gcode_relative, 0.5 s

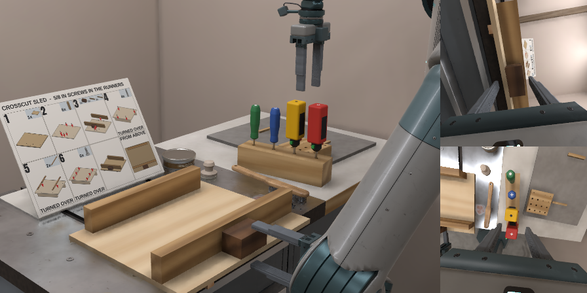R 364 -511 278, -2 1 -100, -50 -87 0, 66. L 431 -19 30, 87 -50 0, 0 0 100, 84. Base. Camera 310 1064 624, 18 -93 -32, -98 -19 1

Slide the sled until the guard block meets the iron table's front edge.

T1 G91 G1 X0.1 Y0.1 Z0.0
T2 G91 G1 X-5.6 Y3.2 Z-25.2 A0.2 B0.3 C0.0 S31.5
